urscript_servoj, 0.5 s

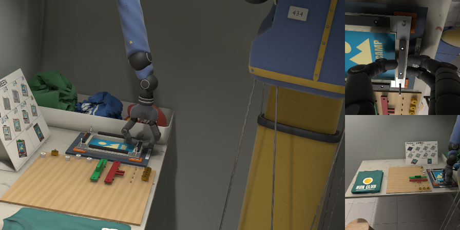R joints 20 97 -103 126 -8 -29 -15, 104 -580 42, 0 0 -100, -30 95 0, 19, tips 0 -22 158, 15 20 160, -15 20 160. Torso joints 945. Camera 2032 233 803, -90 -33 -28, -38 91 15
servoj([0.3485, 1.6894, -1.7933, 2.1989, -0.1461, -0.5144, -0.2638])
rq_move(223)
set_thumb([0.000, -0.022, 0.158])
set_index([0.015, 0.020, 0.160])
set_middle([-0.015, 0.020, 0.160])
set_torso([0.945])

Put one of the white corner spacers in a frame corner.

servoj([0.3743, 1.7431, -1.7180, 2.2125, -0.2650, -0.4446, -0.3331])
rq_move(221)
set_thumb([0.000, -0.023, 0.158])
set_index([0.015, 0.022, 0.160])
set_middle([-0.015, 0.022, 0.160])
